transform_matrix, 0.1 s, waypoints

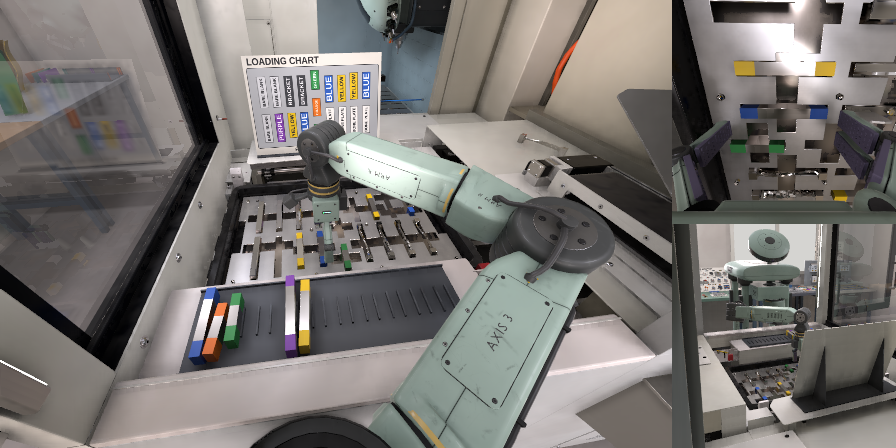R 699 -50 87, 0 0 -100, 100 0 0, 120. Base. Head -8 41. Camera 239 -11 542, 75 -10 -66, -14 -99 0
matrix: -0.002 1.000 0.000 0.699 1.000 0.002 0.001 -0.050 0.001 0.000 -1.000 0.087; gripper: 0.120
base: 0.000 0.000 0.000
head: -0.137 0.718

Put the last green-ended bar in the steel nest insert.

matrix: -0.005 1.000 0.001 0.698 1.000 0.005 0.004 -0.050 0.004 0.001 -1.000 0.096; gripper: 0.093
base: 0.000 0.000 -0.001
head: -0.126 0.714
